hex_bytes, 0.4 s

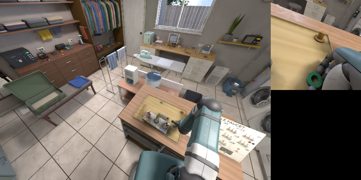R 433 939 411, -18 95 24, 80 1 59, 20, tips 17 21 106, 18 68 107, 6 44 74. Base. Camera 941, 0 71 70, 100 0 0

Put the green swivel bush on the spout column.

8077FD804800800800CBA7FF7EE7FC7FE7D5800800800800800800800
